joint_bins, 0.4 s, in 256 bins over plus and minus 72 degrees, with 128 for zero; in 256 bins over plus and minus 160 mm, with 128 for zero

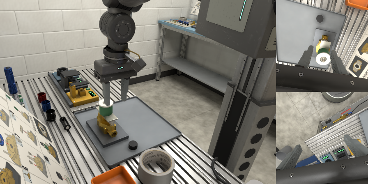R joints -39 139 36 130 -56 18 167, 412 -331 1129, 0 0 -100, 0 100 0, 110. L joints 102 14 -116 92 -67 11 95, 548 127 1008, 1 0 -100, 96 29 1, 45. Torso joints 826. Base. Camera 656 652 1325, -28 -83 -48, -96 29 6

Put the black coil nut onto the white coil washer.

128 127 128 128 128 128 127 255 120 139 121 141 135 113 129 94 127 128 128 128
